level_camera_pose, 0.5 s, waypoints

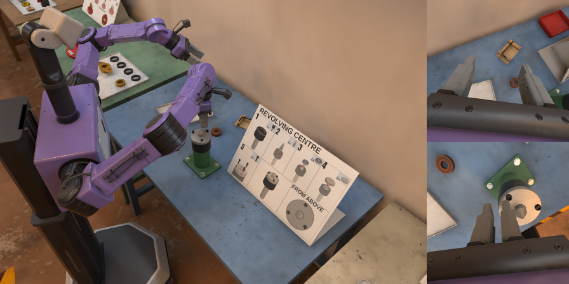R -46 888 983, 0 100 0, 15 0 -99, 15. L -61 782 1237, 76 65 4, 6 0 -100, 68. Base. Camera 1883, -1 71 70, 100 1 0
R489722496500600500515500401015 L485695559576565504506500400068 B500500500

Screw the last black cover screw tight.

R480722493500600500598500482015
